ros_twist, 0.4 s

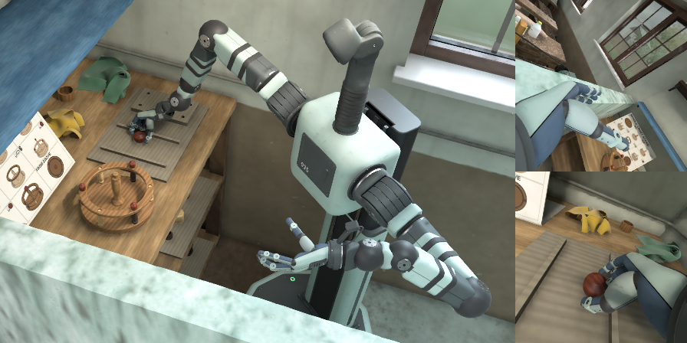R 348 -614 28, 44 17 -88, 35 -94 -1, 33, tips 12 8 104, 13 71 105, 6 37 62, -8 34 55. L 421 215 446, 34 -93 10, -92 -31 25, 81, tips 13 10 103, 18 -89 104, 3 -89 105, -11 -90 102. Base. Camera 1026 869 1553, -44 -54 -72, -83 55 9

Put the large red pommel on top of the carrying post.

right_twist: {linear: {x: 0.000, y: 0.000, z: 0.000}, angular: {x: 0.00, y: 0.00, z: 0.00}}
right_gripper: {position: 0.022}
right_thumb: {thumb_x: 0.000, thumb_y: 0.016, thumb_z: 0.000}
right_index: {index_x: 0.000, index_y: -0.018, index_z: 0.000}
right_middle: {middle_x: 0.000, middle_y: 0.000, middle_z: 0.000}
right_ring: {ring_x: 0.000, ring_y: 0.000, ring_z: 0.000}
left_twist: {linear: {x: 0.000, y: 0.000, z: 0.000}, angular: {x: 0.00, y: 0.00, z: 0.00}}
left_gripper: {position: 0.081}
left_thumb: {thumb_x: 0.000, thumb_y: 0.000, thumb_z: 0.000}
left_index: {index_x: 0.000, index_y: 0.000, index_z: 0.000}
left_middle: {middle_x: 0.000, middle_y: 0.000, middle_z: 0.000}
left_ring: {ring_x: 0.000, ring_y: 0.000, ring_z: 0.000}
cmd_vel: {linear: {x: 0.000, y: 0.000}, angular: {z: 0.000}}
